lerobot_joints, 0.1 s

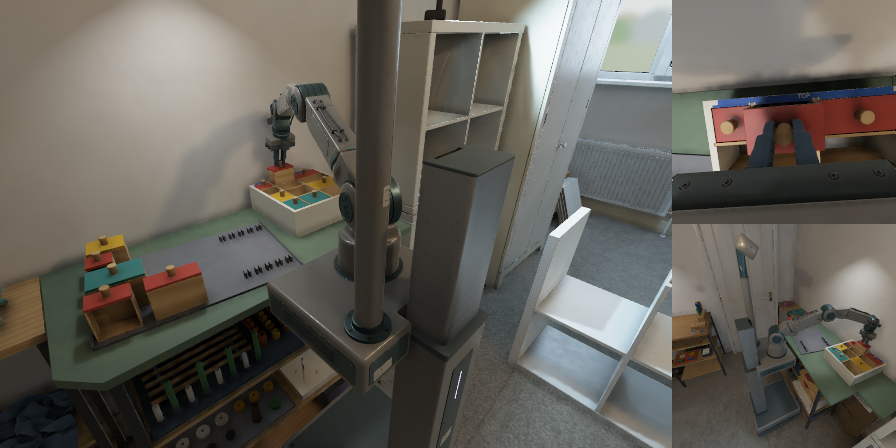R joints 18 59 -2 48 7 59 -21, 768 -231 186, 25 -1 -97, -3 -100 0, 19. Torso joints 611. Base. Camera -382 501 617, 65 -59 -48, -68 -74 -2
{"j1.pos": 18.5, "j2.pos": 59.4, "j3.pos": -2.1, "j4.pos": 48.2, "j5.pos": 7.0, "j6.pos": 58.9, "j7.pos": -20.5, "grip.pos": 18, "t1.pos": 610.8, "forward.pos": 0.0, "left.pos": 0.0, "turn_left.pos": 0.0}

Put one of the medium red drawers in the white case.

{"j1.pos": 18.5, "j2.pos": 60.9, "j3.pos": -2.0, "j4.pos": 49.6, "j5.pos": 7.1, "j6.pos": 55.9, "j7.pos": -20.8, "grip.pos": 0, "t1.pos": 610.9, "forward.pos": 0.0, "left.pos": 0.0, "turn_left.pos": 0.0}
